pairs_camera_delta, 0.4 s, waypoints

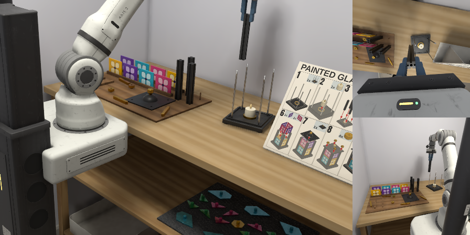R 249 -349 1527, -6 92 39, 87 24 -43, 20. Base. Camera 626, 6 -92 -39

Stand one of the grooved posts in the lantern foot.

position x=+10 y=+7 z=-2 rotation rx=-1.1 ry=+1.0 rz=-2.4 grip=-11 | base forward=+0 left=+0 turn_left=+0.0
